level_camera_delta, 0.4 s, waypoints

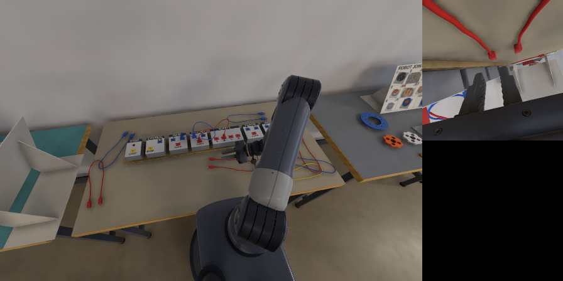R 69 722 425, -89 45 3, -4 -1 -100, 23. Base. Head -10 54. Camera 770, 0 81 59, 100 0 0

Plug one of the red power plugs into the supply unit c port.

R473508501500500500505 B500500500 E501500
